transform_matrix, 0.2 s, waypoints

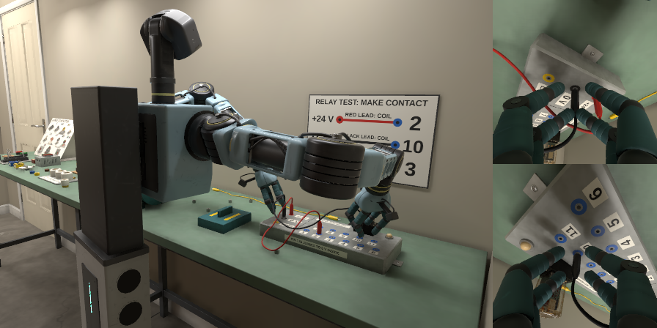R 427 -407 82, 29 29 -91, -85 52 -10, 24, tips 19 -20 131, 19 20 131, -19 20 131, -19 -20 131. L 381 -134 84, 26 -31 -91, 77 64 0, 24, tips 19 20 131, 19 -20 131, -19 -8 127, -19 9 128. Base. Camera -397 -794 413, 68 71 -19, 72 -69 2
right matrix: -0.443 -0.850 0.285 0.427 -0.806 0.516 0.288 -0.407 -0.392 -0.103 -0.914 0.082; gripper: 0.024; thumb: 0.019 -0.020 0.131; index: 0.019 0.020 0.131; middle: -0.019 0.020 0.131; ring: -0.019 -0.020 0.131
left matrix: -0.582 0.771 0.257 0.381 0.704 0.636 -0.315 -0.134 -0.407 -0.002 -0.914 0.084; gripper: 0.024; thumb: 0.019 0.020 0.131; index: 0.019 -0.020 0.131; middle: -0.019 -0.008 0.127; ring: -0.019 0.009 0.128
base: 0.000 0.000 0.000

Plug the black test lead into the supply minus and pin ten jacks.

right matrix: -0.443 -0.850 0.285 0.427 -0.806 0.516 0.288 -0.408 -0.392 -0.103 -0.914 0.082; middle: -0.019 0.021 0.132; ring: -0.019 -0.021 0.131
left matrix: -0.582 0.771 0.257 0.381 0.704 0.636 -0.315 -0.134 -0.406 -0.002 -0.914 0.083; middle: -0.019 0.012 0.116; ring: -0.019 -0.011 0.116
